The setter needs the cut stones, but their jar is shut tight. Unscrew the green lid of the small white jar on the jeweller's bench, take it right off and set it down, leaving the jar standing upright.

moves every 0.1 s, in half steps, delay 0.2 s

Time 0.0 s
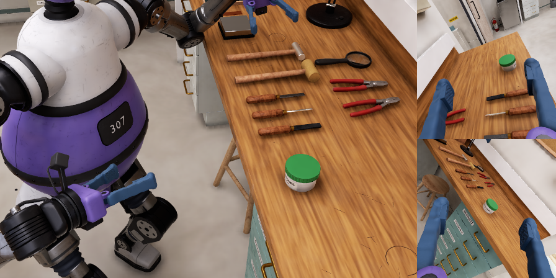C544 R468670403567516572571459443100e378718382 L546663530532517407406515471100e485715608

hold
R505504504 L503502493499502503500
R516510509501504502500 L509504484499504506500
R533520521503508505500 L519512463500508510500
R551534533506510508500 L525520437501512516500
R565542538507512510500 L523524417505516518500
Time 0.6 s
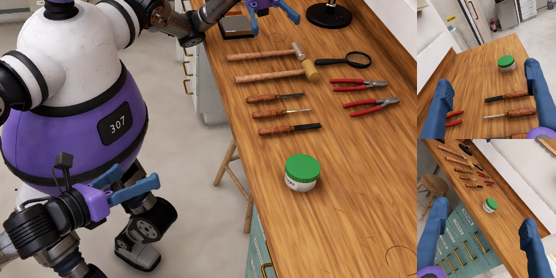C544 R472672405569517570570461441100e379719383 L548664525528518406404511474100e488713608

R567542539507514510500 L519526407507518517500
R562540538506514508500 L512528407510516515500
R557536534506514508500 L503528411512516511500
R553534532506514508500 L499526416513516508500
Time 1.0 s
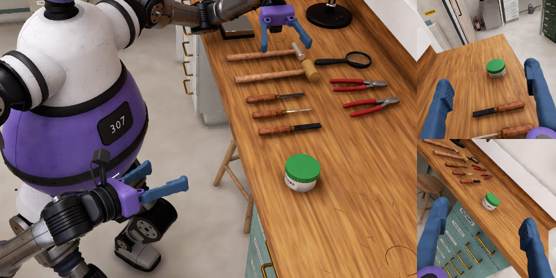C544 R486681414574518565567469433100e384722386 L553670506512526404401499487100e502700609

R552532530504512507500e530518523 L497526420513514505500e564468459
R554532529504512507500 L495526421517512503500e561510430
R556536529506512508500 L489528416521514503500
R561540533506514508500 L483534408526516499500
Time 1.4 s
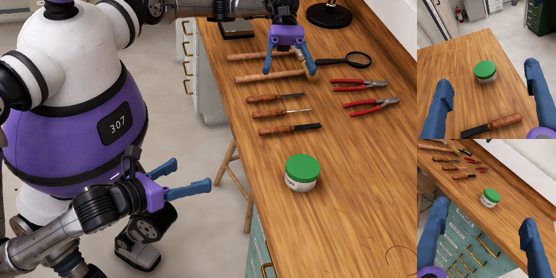C544 R498688421578520559562475426100e391726391 L552676488500537407400495498100e516693600

R565542535507514510500 L480538407530516494500
R568544536507514510500 L481540411533514492500
R568544536507516510500 L482540420535510488500
R568542536507516510500 L486540430538508484500
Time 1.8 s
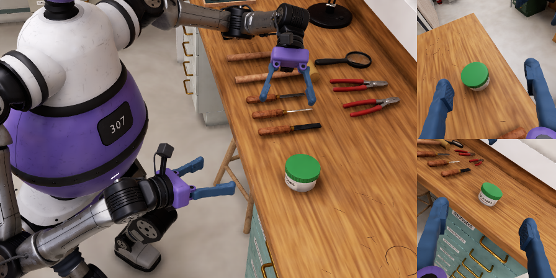C544 R512697429582523552556483419100e400729397 L549684468491557418400497509100e529694578

R567542534507514510500e549514551 L495540443538506481500
R569544533507514510500 L505540453539502476500
R570544532507516510500 L514536467540498473500
R570544532506516508500 L526530478540494470500
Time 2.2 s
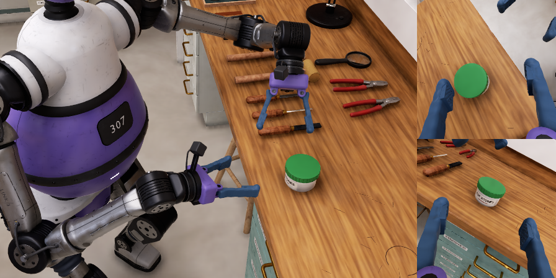C544 R527707437585527544548491413100e410732408 L548693455497579438401507514100e535688558

R567542527504514509500 L535520488538492467500
R560538524504512509500 L540510499534492468500
R547528519504510507500 L537502504526492475500
R530518511503508505500 L528500505516492482500
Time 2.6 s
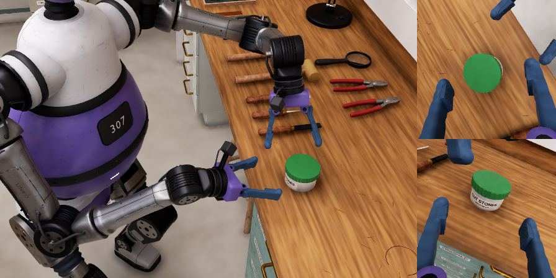C544 R541716443588531537539498408100e420732418 L555698452519591463404526513100e538680546

R517510503 L515498504509496489500
L507498503504498495500
R500502500
R500502500
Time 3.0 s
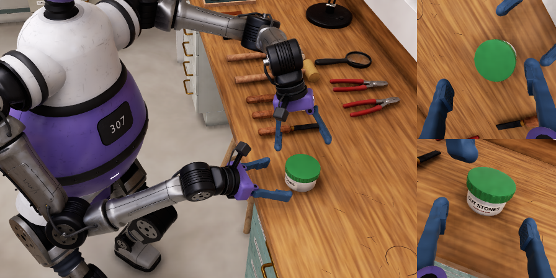C544 R546718445588533534536500407100e424731421 L559698453529592472407533513100e538677543

hold
R507504503 L499506498503500505500
R516510506 L502516496510500510500
R532514512 L506526491517500518500
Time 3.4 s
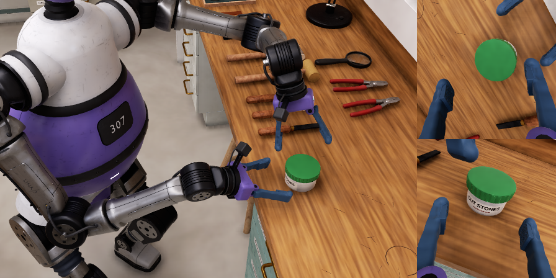C544 R546719445588533534536500407100e424731421 L559698453528592473406532513100e538677542

R547518519 L507538488524500525500
R552516523 L505546489529500529500
R548510521e538474503 L503548493530500530500
R539504515e532474493 L501542497523500523500
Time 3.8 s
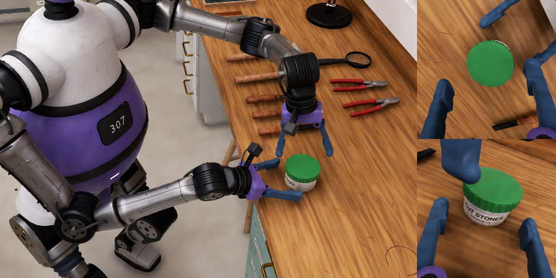C544 R555722449588533534536500407100e430728424 L560706451511599490402513517100e536676531

R524502508e521482498 L500536500510500510500
R513500505500500500460e511492502 L501526502
R507502503500500500460e506496501 L501516502500500500500
R502500499500500500460 L500510500502500499460
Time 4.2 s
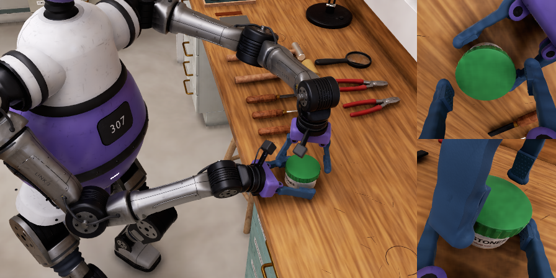C544 R561723451588533534536500407098e435724424 L560714451500600500401500517100e534677525

R500502500500500500460 L499504498500500500460
R500502500500500500490 L500502500500500500460
R500502500500500500490 L500500500500500500460
R500502500500500500490 L500500500500500500490
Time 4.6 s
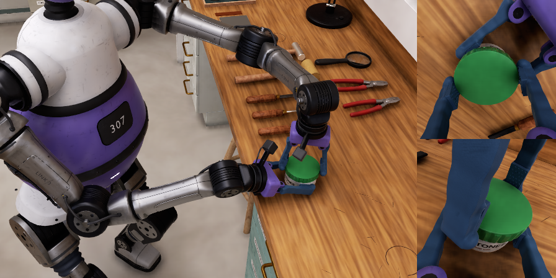C544 R562723451588532534536500407074e436724424 L560715451500600500402500517081e534677525

L500500500500500500490
L500500500500500500490
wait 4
L500500500500484500500
L500500500500466500500
L502500499500440500500
L502500499500418500500
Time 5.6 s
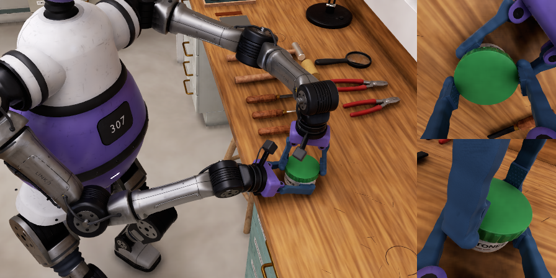C544 R561723452587532537539500408074e436723422 L560715451500600500401500512081e534677525

L502500499500398500500
L502500499500386500500e500498500
L500500500499384498500
L500500500500384500500
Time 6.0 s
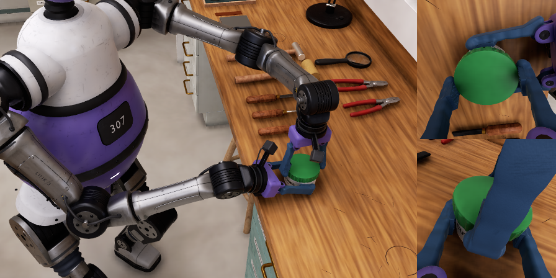C544 R562723451588532535537500407074e436724424 L560715451500600500412500452081e534678524

L500500500500384500500e501498502
L500500500500384500500
L500500500500386500500
L500500500500384500500
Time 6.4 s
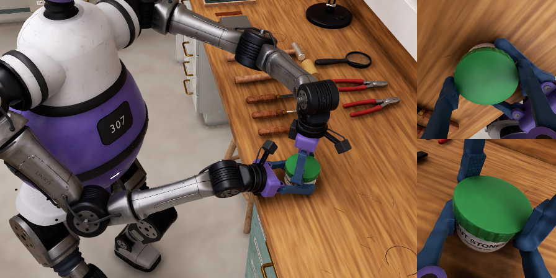C544 R562723451588532534536500407074e436724424 L560715451500600500481500402081e534678525

L500500500500384500500e504490502
L500500500500386500500
L500500500500386500500
L500500500500388500500
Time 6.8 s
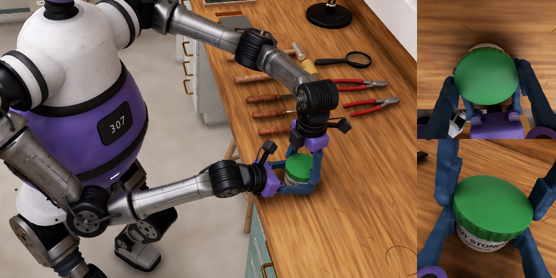C544 R562723451588532534536500407074e436724424 L560715451500600500563500422081e534678525

L500500500500402500500
L500500500501426502515
L500500500501458502500
hold
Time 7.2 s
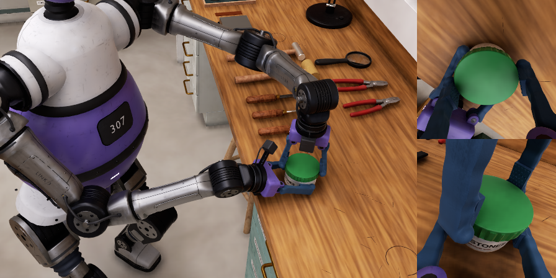C544 R562723451588532534536500407074e436724424 L560715451500600500599500488081e534680524

hold
L502500499500506500500
L502500499500536500500
L500500500500572500500
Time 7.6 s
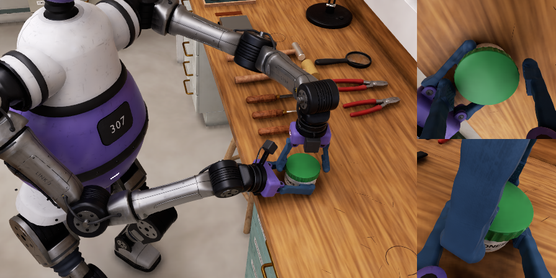C544 R562723451588532534536500407074e436724424 L560715451500600500600500499096e533680524

L500500500500594500500
L500500500500606500500
L500500500500612500500
L500500500500614500500
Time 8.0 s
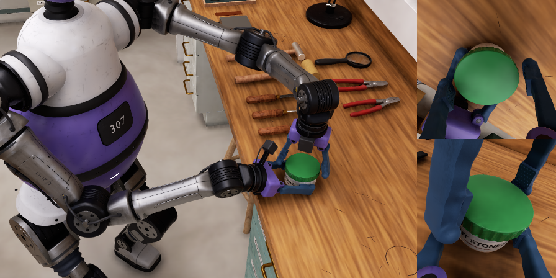C544 R562723451588532534536500407074e436724424 L560715451500600500584500446096e534678524

L502500499500614500500
L500500500498610501500
L500500500500596500500
L500500500500576500460e500500500
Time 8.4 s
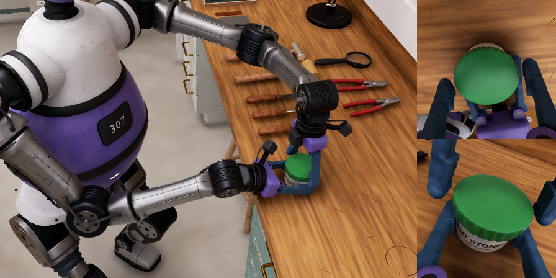C544 R562723451588532534536500407074e436724424 L560715451500600500514500401096e535675525

L502500499500542500460
L500502500500514500460
L500500500500502500460
L500500500500500500490
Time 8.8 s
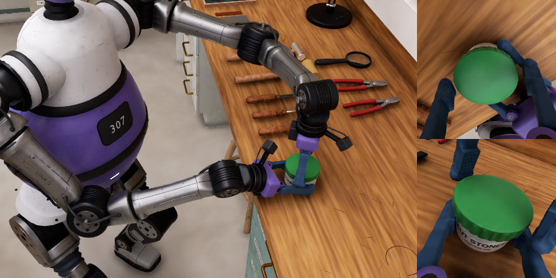C544 R562723451588532534536500407074e435724424 L560715451500600500468500405082e535675525

L500500500500500500490
L500500500500494500490
L500500500500464500500
L500500500500428500500
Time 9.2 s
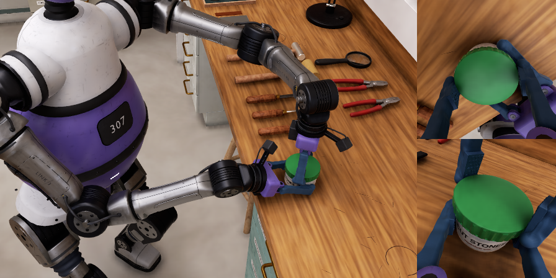C544 R562723451588532534536500407074e435724424 L560715451500600500469500405081e535675525

L500500500500404500500
L500500500500392500500
L500500500500388500500
L500500500500388500500
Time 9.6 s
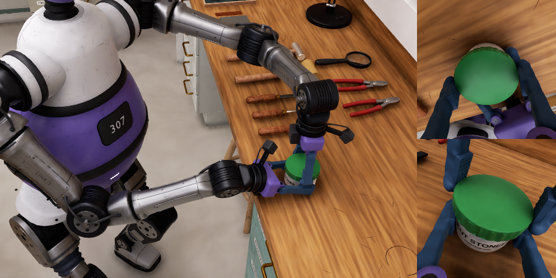C544 R562723451588532534536500407074e436724424 L560715451500600500525500403081e535676525

L500500500500386500500
L500500500500388500500
L500498500500402500500
L499496498500424500500
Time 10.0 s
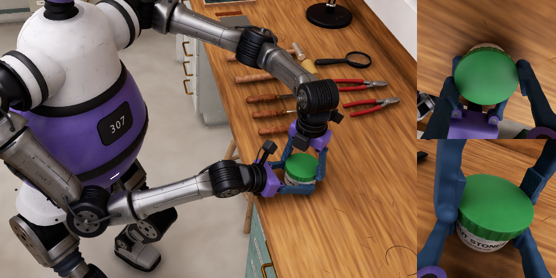C544 R562723451588532534536500407074e436724424 L560715451500600500589500455081e534678524

L499494498500458500500
L500492500500486500500
L503492501
hold
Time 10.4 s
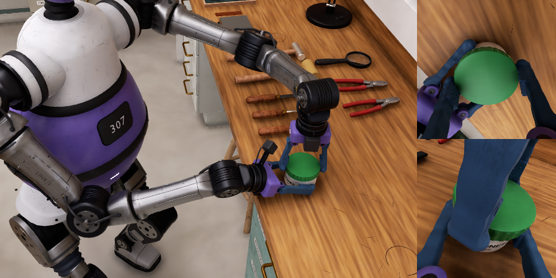C544 R562723451588532534536500407074e436724424 L560714451500600500600500499081e534679524

L500500500
hold
R500502500500500500526 L500500500
L500492500e498502497
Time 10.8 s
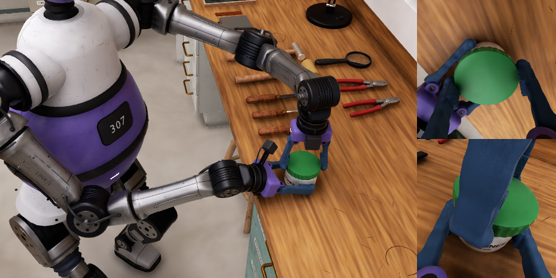C544 R562723451588532534536500407074e436724424 L560713451500600500600500500081e534678524

L504482502
L516478516
L528478534
L540484548
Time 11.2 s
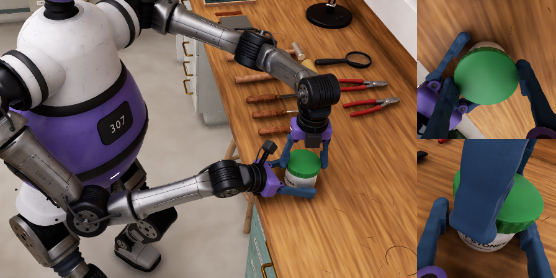C544 R561723451588532534536500407100e435724424 L561710451500600500600500500081e534678524

R499500498 L547494555
R489498495 L549500558
R474494491 L547506558
R448484480 L539526546
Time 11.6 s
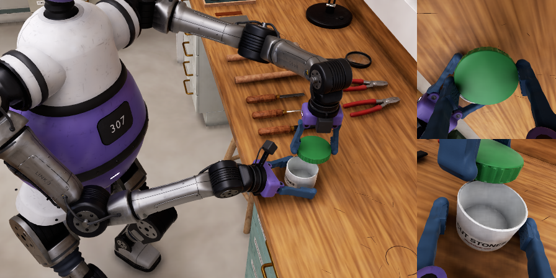C544 R561723451588532534536500407100e435724423 L570707462500600500600500500081e537676532

R428474472 L528546534
R421466469 L516556520
R423458472 L506554508
R423452472 L501546502
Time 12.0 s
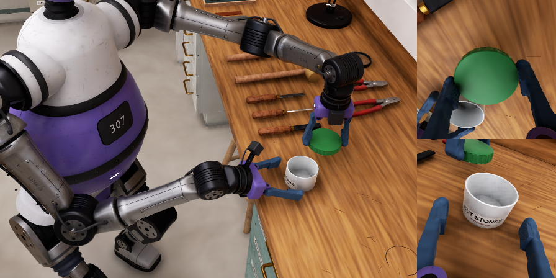C544 R549719446588532534536500407100e424730418 L577714472500600500600500500081e537680539

R429450473 L500536500
R449462482 L500524500
R470476489 L500516500
R487490495
